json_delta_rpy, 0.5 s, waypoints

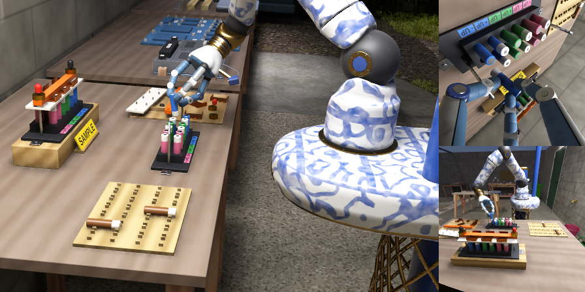R 471 -244 119, 55 53 -65, 47 45 76, 22, tips 0 -28 147, 13 4 150, -14 5 150. Base. Camera 269 1100 557, 6 -92 -39, -99 -9 5

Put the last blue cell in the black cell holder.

{"arm": {"position": {"x": -1.8, "y": 2.3, "z": -11.3}, "rotation": {"roll": 0.2, "pitch": -0.3, "yaw": -1.9}, "grip": 0.05, "index": {"index_x": -13.6, "index_y": -2.1, "index_z": -5.3}, "middle": {"middle_x": 13.9, "middle_y": -2.0, "middle_z": -5.4}}, "base": {"forward": 0.1, "left": -0.1, "turn_left": 0.0}}
